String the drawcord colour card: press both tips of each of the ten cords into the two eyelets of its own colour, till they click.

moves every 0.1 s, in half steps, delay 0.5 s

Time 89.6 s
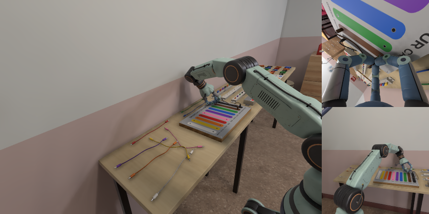C525 R583611496562578504453533582004t500489633i507504631m490506633e577543416

Ri498498500m510491491
Rm509491491
R498502499
R497502501499500502500
R497502501
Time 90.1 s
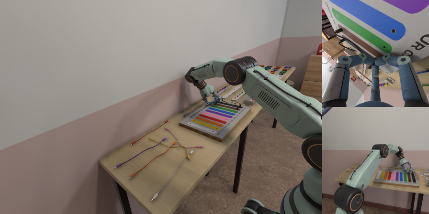C525 R583612496563578504453533582004t500489633i507503631m490506633e577543416

R497502501t500507495i501500500m507493493
R497502498i500501500
R497502498501500503500
R498502499498500506500t500506496i495498496m508494494
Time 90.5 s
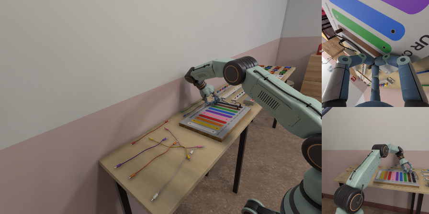C525 R582612496562578504453533582004t500488633i506503632m490506633e577543416

R500502500499500509500t500507496i494497495m509493493
R499502502499500509500t500508495i496498496m510492492
R501504503499500509500i498499499
R501504503500500507500
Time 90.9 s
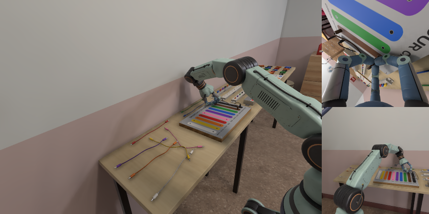C525 R582612496562578504453533582004t500489632i507503632m490506633e577543416

R500504500500500507500
R498504499498500506500
R501504498498500506500
R501504498498500506500
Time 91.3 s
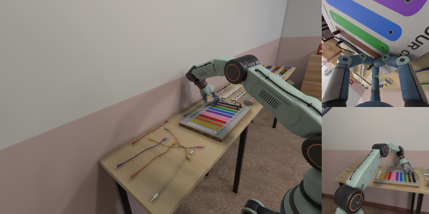C525 R582612496557582503451531582003t500489633i504502629m490506633e578542416

R500502500499502504500
R500502500501502503500
R500502500501500503500
hold
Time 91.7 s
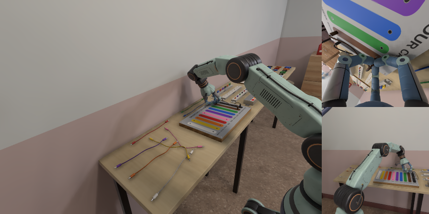C525 R581613496553585503450529581003t500489633i504503630m490506633e579540416

Ri499498500m510492491
hold
hold
R500500500
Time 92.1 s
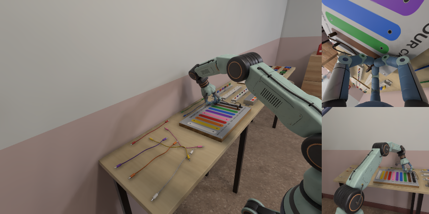C525 R582613496551586503449527582003t500489633i504503630m490506633e580539416

hold
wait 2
Rt500505497i500499500m506495495
Rt500501499i500499500m501499499
Rt500498500i502501500m498501500
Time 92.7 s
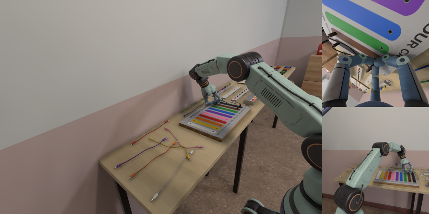C525 R582613496550587503449527582003t500489633i505503630m490506633e581539415

Rt500496500i504502500m497502500
Rt500492500i509505501m494503500
Ri508505502m494503500
Rt500497500i507504502m497501500
Ri505503502
R500500500501508506500i505503502
